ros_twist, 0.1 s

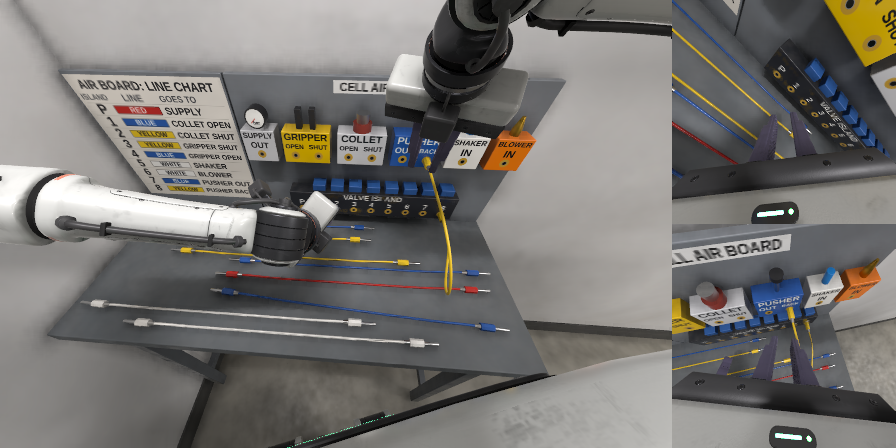R 447 -242 271, 42 -28 -86, -61 -79 -4, 24. L 504 -68 89, 65 -29 -71, 34 -72 61, 24. Base. Head -13 47. Camera 148 -18 483, 66 -16 -73, -23 -97 0

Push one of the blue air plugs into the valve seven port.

right_twist: {linear: {x: -0.028, y: 0.026, z: 0.007}, angular: {x: 0.06, y: 0.03, z: -0.28}}
right_gripper: {position: 0.024}
left_twist: {linear: {x: 0.008, y: 0.163, z: 0.006}, angular: {x: 0.42, y: 0.17, z: 0.60}}
left_gripper: {position: 0.024}
cmd_vel: {linear: {x: 0.000, y: 0.000}, angular: {z: 0.00}}
head: {pan: 0.00, tilt: 0.00}
